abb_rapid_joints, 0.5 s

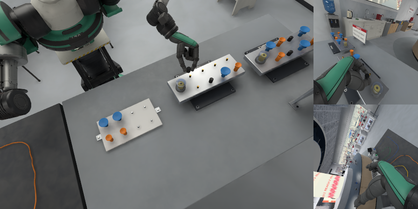R joints 79 18 13 126 -33 -107 96, 424 -485 493, 95 -30 10, -26 -91 -32, 96, tips 15 -12 123, 21 106 124, 4 106 125, -13 107 122, -28 104 102. L joints 86 83 -69 131 42 -75 128, 548 306 143, 60 -33 -73, -49 -87 -1, 4, tips 16 -34 124, 16 -60 125, 7 -44 65, -10 -42 57, -21 -41 52. Torso joints 185. Base. Camera 850 22 665, -41 17 -90, 53 85 -8
T_ROB_R: MoveAbsJ [79.3,18.4,13.1,126.1,-32.7,-106.5,95.6], vmax, fine, tool0;
T_ROB_R: g_MoveTo 96.0;
T_ROB_R: Set_thumb [14.9,-12.0,123.1];
T_ROB_R: Set_index [21.1,105.6,124.2];
T_ROB_R: Set_middle [3.9,106.3,125.3];
T_ROB_R: Set_ring [-12.6,106.7,121.6];
T_ROB_R: Set_little [-28.1,104.4,102.2];
T_ROB_L: MoveAbsJ [85.9,82.7,-68.6,131.1,41.6,-75.1,128.4], vmax, fine, tool0;
T_ROB_L: g_MoveTo 3.6;
T_ROB_L: Set_thumb [15.9,-33.9,124.2];
T_ROB_L: Set_index [15.9,-60.4,125.5];
T_ROB_L: Set_middle [6.7,-44.4,64.6];
T_ROB_L: Set_ring [-9.9,-42.5,57.3];
T_ROB_L: Set_little [-21.4,-41.2,51.9];
Set_torso [185.5];
Set_base [0.0,0.0,0.0];

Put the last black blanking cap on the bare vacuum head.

T_ROB_L: MoveAbsJ [82.4,89.9,-67.7,122.8,40.1,-72.9,130.5], vmax, fine, tool0;
T_ROB_L: g_MoveTo 0.0;
T_ROB_L: Set_thumb [16.7,-39.4,122.9];
T_ROB_L: Set_index [16.6,-54.8,124.0];
T_ROB_L: Set_middle [6.7,-44.3,65.0];
T_ROB_L: Set_ring [-9.9,-42.5,57.1];
T_ROB_L: Set_little [-21.0,-41.2,51.9];
